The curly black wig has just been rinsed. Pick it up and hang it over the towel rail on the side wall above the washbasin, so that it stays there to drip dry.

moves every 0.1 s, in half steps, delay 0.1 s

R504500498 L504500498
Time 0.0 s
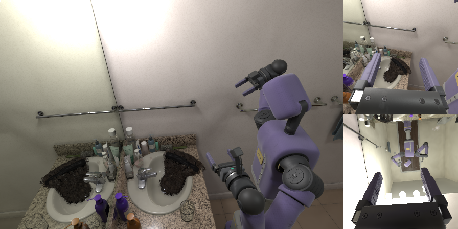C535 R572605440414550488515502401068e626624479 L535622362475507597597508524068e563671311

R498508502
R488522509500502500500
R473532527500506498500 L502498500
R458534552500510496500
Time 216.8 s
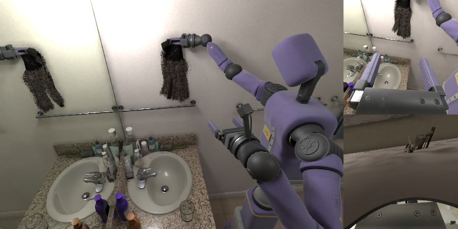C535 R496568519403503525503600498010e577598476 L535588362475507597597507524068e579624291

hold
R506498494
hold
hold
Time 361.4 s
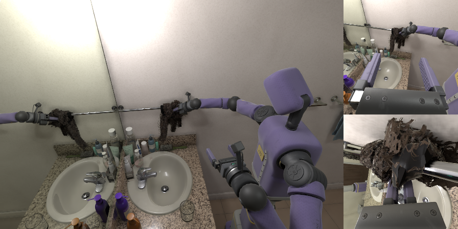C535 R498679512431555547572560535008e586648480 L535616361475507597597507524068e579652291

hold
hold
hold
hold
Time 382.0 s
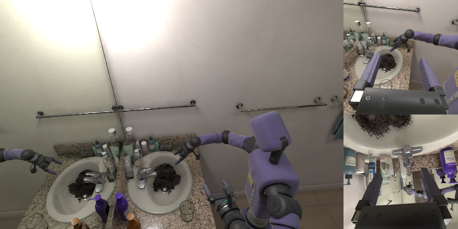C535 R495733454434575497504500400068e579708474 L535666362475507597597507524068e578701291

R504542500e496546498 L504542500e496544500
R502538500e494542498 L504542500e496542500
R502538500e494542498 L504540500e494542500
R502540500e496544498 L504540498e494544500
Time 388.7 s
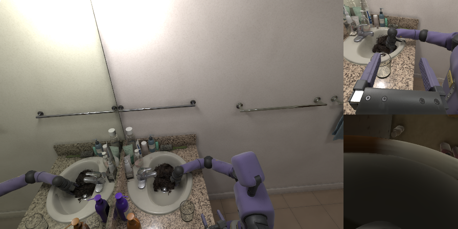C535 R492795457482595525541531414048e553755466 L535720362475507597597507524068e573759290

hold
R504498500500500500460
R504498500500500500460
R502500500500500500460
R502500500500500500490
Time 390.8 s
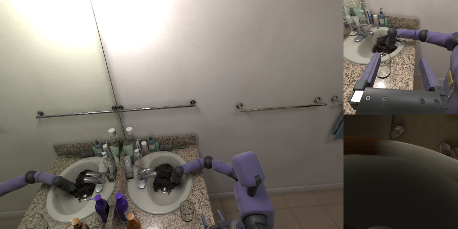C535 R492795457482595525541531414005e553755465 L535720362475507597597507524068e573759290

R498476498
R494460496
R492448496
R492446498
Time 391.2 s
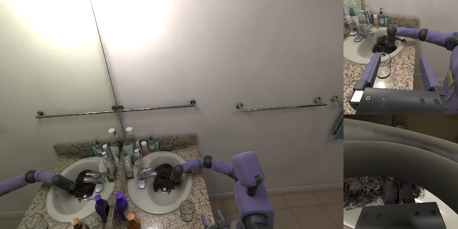C535 R491791457482595525541531414005e552753465 L535720362475507597597507524068e573759290

R492448498
R494456496
R496470498
R498484500
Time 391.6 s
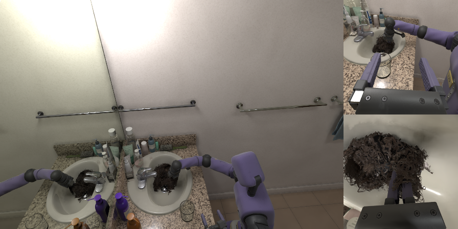C535 R489780456482595525541531414005e549748463 L535720362475507597597507524068e573759290

R502494500
hold
hold
hold
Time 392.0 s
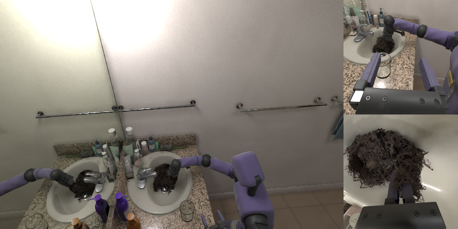C535 R488778456482595525541531414005e548747462 L535720362475507597597507524068e573759290

hold
hold
hold
hold
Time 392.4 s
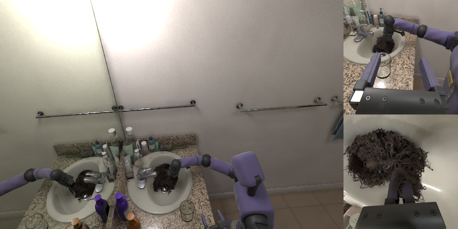C535 R488778456482595525541531414005e548747462 L535720362475507597597507524068e573759290

hold
hold
hold
hold
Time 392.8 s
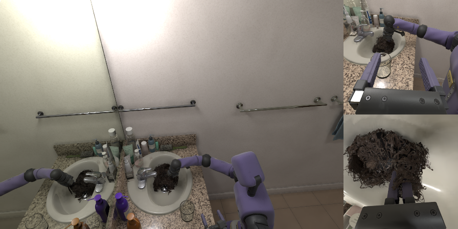C535 R488778456482595525541531414005e548747462 L535720362475507597597507524068e573759290

hold
hold
hold
hold
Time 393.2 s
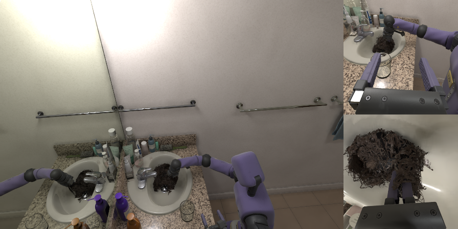C535 R488778456482595525541531414005e548747462 L535720362475507597597507524068e573759290

hold
hold
L504498500
R502496500 L504496500
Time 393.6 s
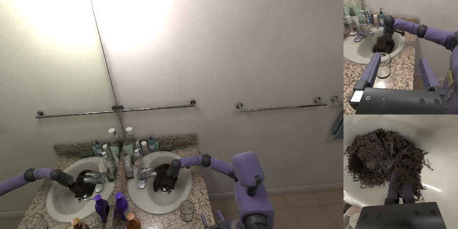C535 R488778456482595525541531414005e548747462 L535720362475507597597507524068e573759290

R502488500e498486494 L504490500e498490502
R504480500e500476494 L504482500e500484502
R504476500e500472494 L506476500e500478502
R504472500500500502500e500468492 L504472500e500472502
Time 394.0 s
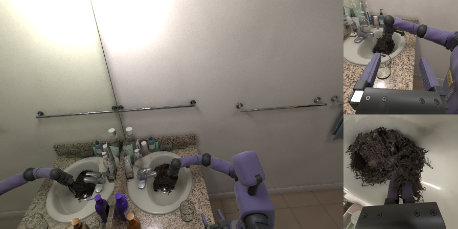C535 R488775456482595525541531414005e548744462 L535718362475507597597507524068e574756290

R502464500e500462490 L502466500e500464502
R504458500e499456488 L504460500e500458502
R504452500e497452488 L504454500e500452500
R504448500e497450488 L504448500500500502500e498448498
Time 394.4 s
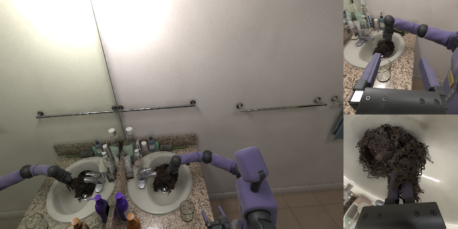C535 R488768456482595526541531414005e549736462 L535710362475507597597507524068e574749290

R502452500e497452488 L504452500e498452500
R502456500e497454488 L504456500e498456502
R504458500e497456488 L504460500e498460502
R504462500e497460488 L504464500e500464502
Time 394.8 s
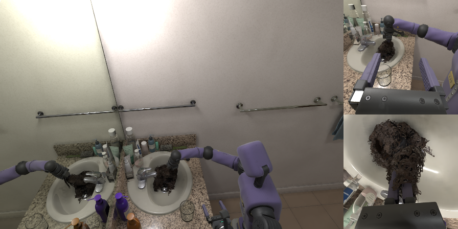C535 R488757456482595526541531414005e550725460 L535700362476507597597508524068e574738290

R504460500e497460488 L502462500e500462502
R504458500e497456488 L502458500e498460502
R504460500e497456488 L504460500e500462504
R504458500e497456488 L504460500e500460504
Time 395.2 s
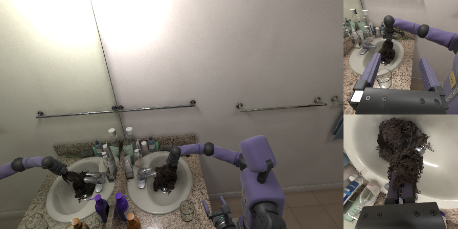C535 R488749456482595526541531414005e550716459 L535691362475507597597508524068e575729290

R504456500e497452488 L504458500e500458502
R504456500e497452488 L504456500e498456502
R502456500e497454488 L504458498e498458502
R504460500e497458488 L502460498e498462502
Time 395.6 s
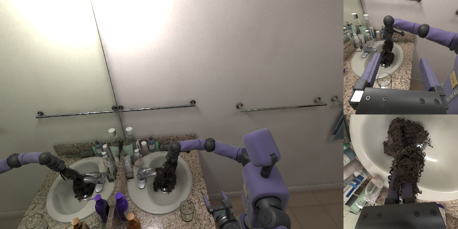C535 R488739456482595525541531414005e551706458 L535682362476507597597508524068e575720291

R504460500e497460488 L502462500e498462504
R504456500e497454486 L504458500e498458504
R504452500e497450486 L504454500e498456502
R504454500e497452488 L504458500e498456502
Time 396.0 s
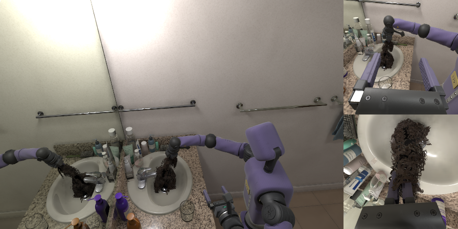C535 R488731456482595526541531414005e551696457 L535673362475507597597508524068e576711291

R504458500e497456488 L504460500e498462502
R504460498e497458488 L504460500e496462504
R506456498e497456486 L504458500e496460504
R506456500e497456488 L504460500e498460504
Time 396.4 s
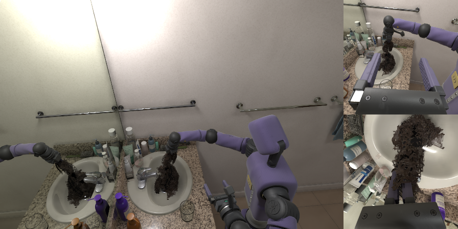C535 R488721456482595526541531414005e552686456 L535663362475507597597508524068e576701291

R504456500e495454486 L504458500e498458502
R504458500e495454486 L504458500e496458502
R504456500e495456488 L502458500e496460502
R504458500e495458488 L504460500e496462504
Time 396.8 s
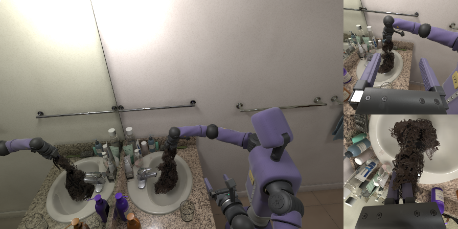C535 R488712456482595526541531414005e552676455 L535654362475507597597508524068e577692291

R506458500e495456488 L504460500e496462504
R506458500e495454488 L504460500e498460504
R506454500e495454486 L504458500e496456502
R506456500e495456486 L504458500e496458502
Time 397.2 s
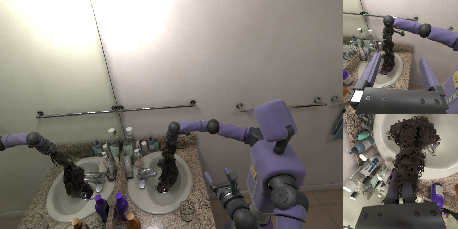C535 R488703456482595526541531414005e552667454 L535645362476507597597508524068e577683292

R504456500e495454486 L504458500e496460504
R504454500e495452486 L504456500e496458504
R506452500e495452488 L504454500e496456502
R506456500500500500500e495454488 L504456500e496458502
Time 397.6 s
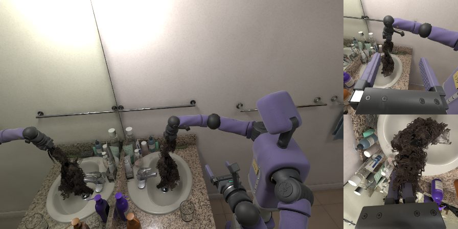C535 R488694456482595526541531414005e552657453 L535636362476507597597508524068e577673292

R506458500e495456486 L504460500500500498500e496460502
R506458500e495456488 L502460500e496460504
R506460500e495456488 L502462500e498462504
R506466500e495458488 L504468500e502466504
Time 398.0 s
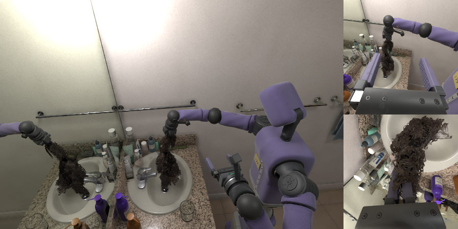C535 R488685456482595526541531414005e552647452 L535627362476507597597507524068e577664292

R506472500e495466488 L506474500e500472502
R506478500e496476490 L504480500e496480502
R506484500e496486490 L504486500e494488502
R506490500 L504492500
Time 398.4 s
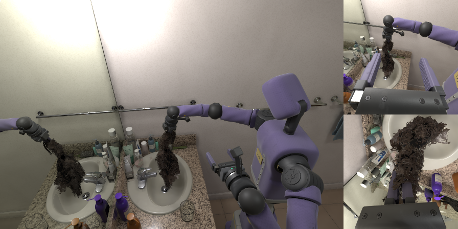C535 R488679456482595526541531414005e553640452 L535621362476507597597507524068e578657292

hold
hold
hold
hold
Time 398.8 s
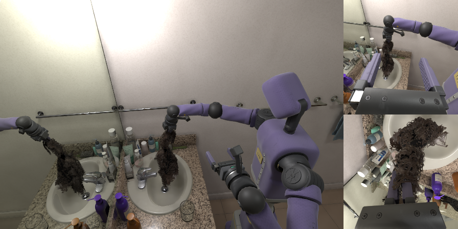C535 R488678456482595526541531414005e553639452 L535620362476507597597507524068e578657292

hold
hold
hold
hold
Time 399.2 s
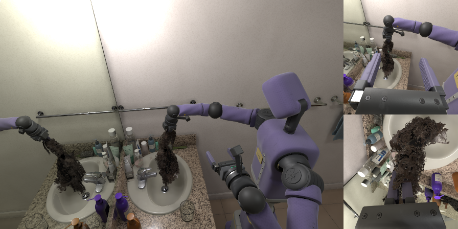C535 R488678456482595526541531414005e553639452 L535620362476507597597507524068e578657292

hold
hold
hold
hold
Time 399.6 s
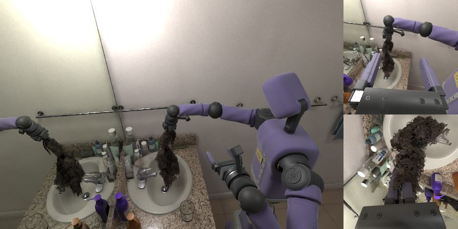C535 R488678456482595526541531414005e553639452 L535620362476507597597507524068e578657292

hold
hold
hold
hold
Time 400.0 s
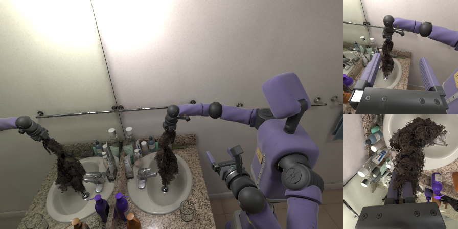C535 R488678456482595526541531414005e553639452 L535620362476507597597507524068e578657292

hold
hold
hold
hold
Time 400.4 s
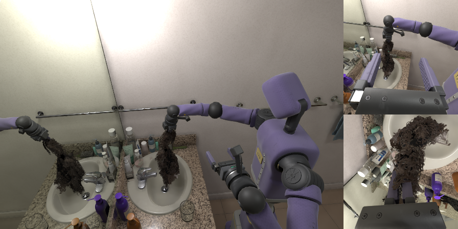C535 R488678456482595526541531414005e553639452 L535620362476507597597507524068e578657292

hold
hold
hold
hold
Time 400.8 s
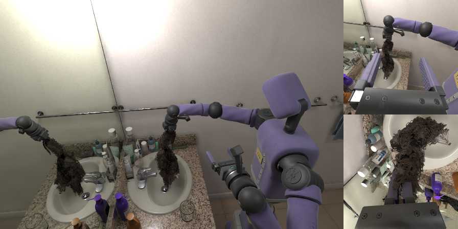C535 R488678456482595526541531414005e553639452 L535620362476507597597507524068e578657292

hold
hold
hold
hold
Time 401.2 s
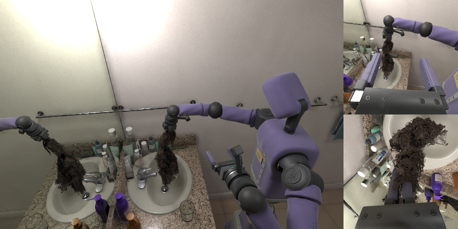C535 R488678456482595526541531414005e553639452 L535620362476507597597507524068e578657292

hold
hold
hold
hold
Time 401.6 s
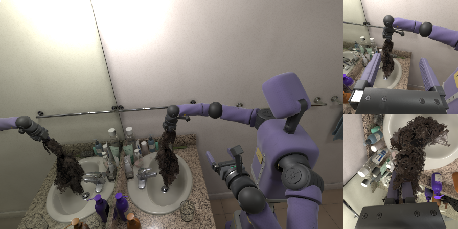C535 R488678456482595526541531414005e553639452 L535620362476507597597507524068e578657292

hold
hold
hold
hold
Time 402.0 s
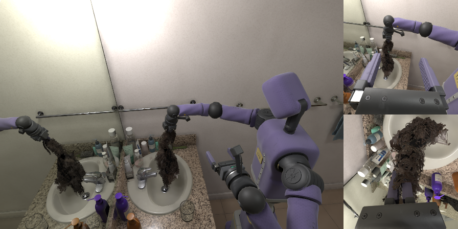C535 R488678456482595526541531414005e553639452 L535620362476507597597507524068e578657292

hold
hold
hold
hold
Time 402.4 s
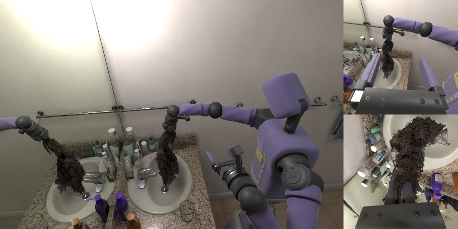C535 R488678456482595526541531414005e553639452 L535620362476507597597507524068e578657292

hold
hold
hold
hold
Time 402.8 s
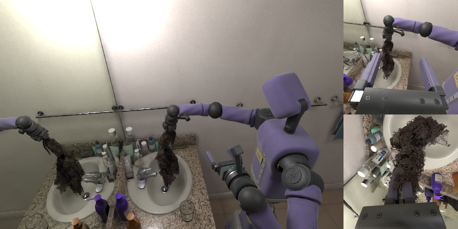C535 R488678456482595526541531414005e553639452 L535620362476507597597507524068e578657292

hold
hold
hold
hold
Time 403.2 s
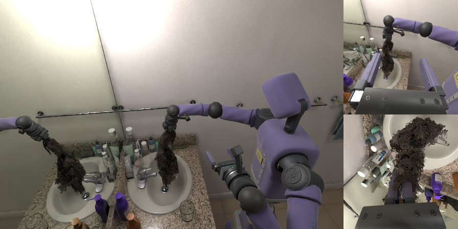C535 R488678456482595526541531414005e553639452 L535620362476507597597507524068e578657292

hold
hold
hold
hold
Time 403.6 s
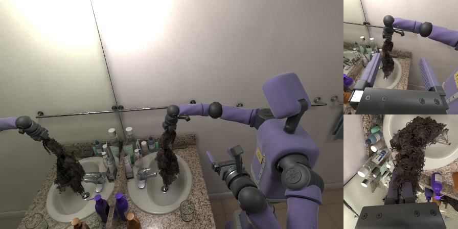C535 R488678456482595526541531414005e553639452 L535620362476507597597507524068e578657292

hold
hold
hold
hold
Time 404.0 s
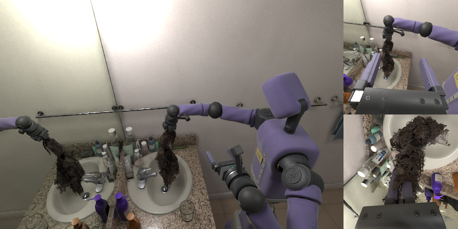C535 R488678456482595526541531414005e553639452 L535620362476507597597507524068e578657292

hold
hold
hold
hold
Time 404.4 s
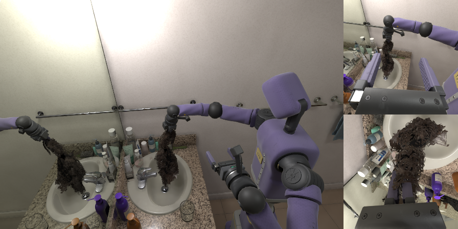C535 R488678456482595526541531414005e553639452 L535620362476507597597507524068e578657292

hold
hold
hold
hold
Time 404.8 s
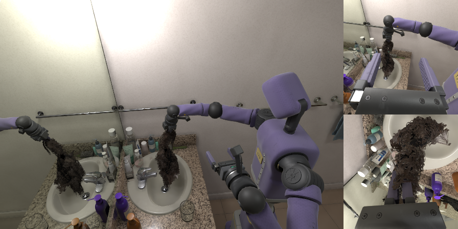C535 R488678456482595526541531414005e553639452 L535620362476507597597507524068e578657292

hold
hold
hold
hold
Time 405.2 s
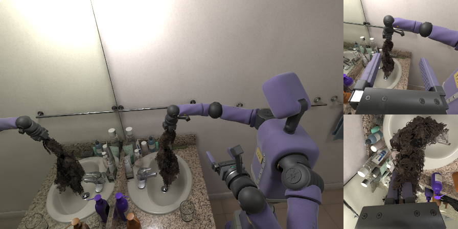C535 R488678456482595526541531414005e553639452 L535620362476507597597507524068e578657292

hold
hold
hold
hold
